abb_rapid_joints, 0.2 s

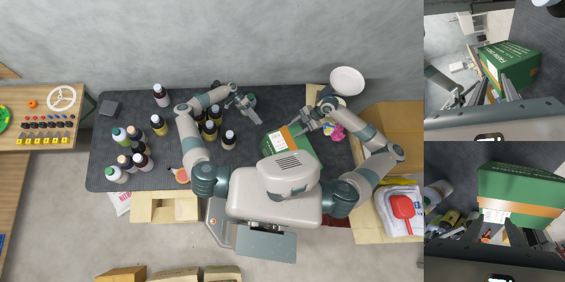R joints 55 50 -63 116 91 -85 -59, 473 -180 1080, -20 37 -91, -88 -48 0, 60. L joints 58 28 -81 73 -45 76 -18, 517 9 1043, -55 -74 -38, 33 22 -92, 40. Torso joints 924. Base. Camera -56 182 2279, 32 6 -95, 15 -99 -2
T_ROB_R: MoveAbsJ [54.7,49.9,-62.9,116.1,90.8,-85.0,-58.7], vmax, fine, tool0;
T_ROB_R: g_MoveTo 60.5;
T_ROB_L: MoveAbsJ [58.5,28.0,-81.0,72.7,-44.8,76.4,-18.2], vmax, fine, tool0;
T_ROB_L: g_MoveTo 40.3;
Set_torso [924.3];
Set_base [0.0,0.0,0.0];

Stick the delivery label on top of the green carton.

T_ROB_R: MoveAbsJ [55.9,54.1,-60.8,114.9,94.8,-86.7,-63.1], vmax, fine, tool0;
T_ROB_R: g_MoveTo 100.5;
T_ROB_L: MoveAbsJ [59.2,29.6,-81.0,75.6,-44.9,75.8,-16.6], vmax, fine, tool0;
T_ROB_L: g_MoveTo 80.3;
Set_base [0.1,0.1,0.0];
